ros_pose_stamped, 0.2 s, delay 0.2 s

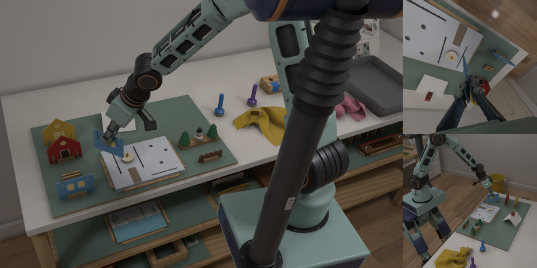R 391 394 128, 26 36 -90, -78 62 3, 2. Base. Camera -451 427 884, 71 -26 -66, -27 -96 8
pose: {position: {x: 0.3909, y: 0.3936, z: 0.1280}, orientation: {x: -0.421, y: 0.878, z: 0.111, w: 0.199}}
gripper: {position: 0.0022}
base: {forward: 0.0000, left: 0.0000, turn_left: 0.000}

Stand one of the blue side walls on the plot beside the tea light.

pose: {position: {x: 0.3969, y: 0.3531, z: 0.1277}, orientation: {x: -0.280, y: 0.933, z: 0.079, w: 0.210}}
gripper: {position: 0.0000}
base: {forward: 0.0000, left: 0.0001, turn_left: 0.000}
